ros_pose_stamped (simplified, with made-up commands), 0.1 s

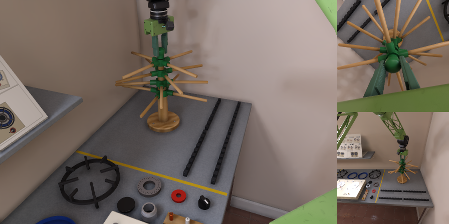R 921 81 329, 0 0 -100, -33 94 0, 34. Base. Camera 24 465 688, 76 -35 -54, -43 -90 -3
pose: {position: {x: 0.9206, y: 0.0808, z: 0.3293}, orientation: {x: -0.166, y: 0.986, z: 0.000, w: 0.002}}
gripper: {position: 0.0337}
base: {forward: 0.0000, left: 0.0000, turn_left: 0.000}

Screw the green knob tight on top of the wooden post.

pose: {position: {x: 0.9206, y: 0.0808, z: 0.3313}, orientation: {x: -0.167, y: 0.986, z: 0.000, w: 0.002}}
gripper: {position: 0.0438}
